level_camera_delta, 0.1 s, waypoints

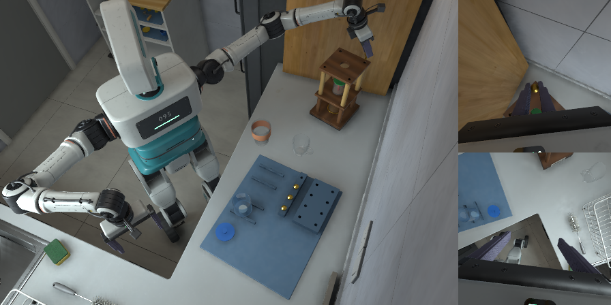R -391 1103 404, 0 100 0, -84 0 -55, 128. L 455 1068 1130, 41 91 7, 18 -1 -98, 21. Base. Camera 2198, -8 84 54, 100 10 0

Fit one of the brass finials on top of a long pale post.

R499500499 L500501500500500500479 B500500500
